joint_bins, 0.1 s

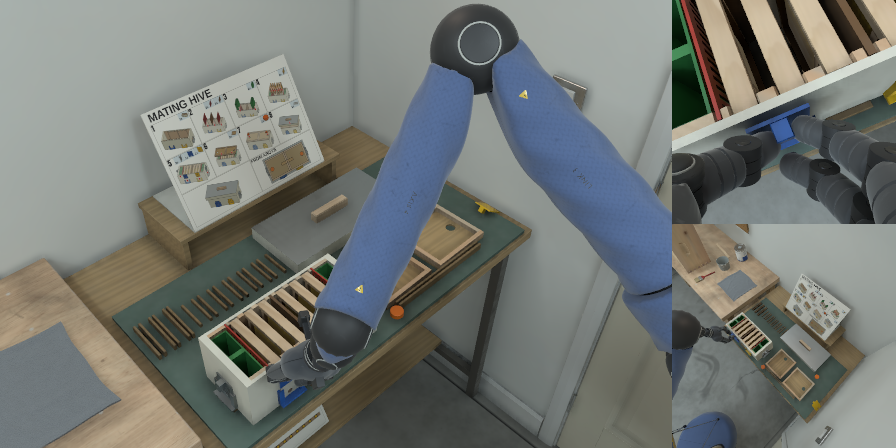R joints -22 133 -12 124 -56 -10 -32, 523 -724 129, 6 -50 -86, -97 19 -17, 3, tips 0 -14 176, 15 15 179, -15 8 177. Torso joints 624. Base. Camera 818 -18 1189, -36 -65 -66, -87 49 -1

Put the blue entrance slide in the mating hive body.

127 128 128 128 128 127 128 0 128 128 128 128 128 128 128 128 128 128 128 128 128
